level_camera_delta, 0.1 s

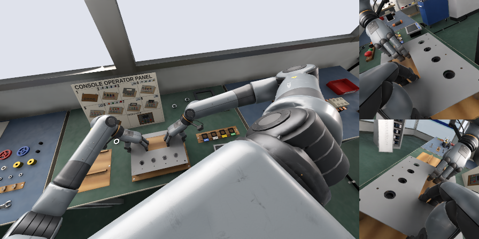R -19 660 276, 3 96 -28, -97 -3 -22, 51, tips 17 14 123, 27 86 124, 6 77 123, -14 43 56. L -216 660 233, 3 96 -29, -97 -3 -22, 51, tips 17 -14 123, 27 -86 124, 6 -76 123, -14 -43 56. Base. Head -33 57. Camera 715, 0 84 54, 100 0 0

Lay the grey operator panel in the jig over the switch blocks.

R500504499500499501485t503530494i498480499m500493499r500500500 L500505500499500501485t504470495i498518499m500507499r500500500 B500500500 E500500
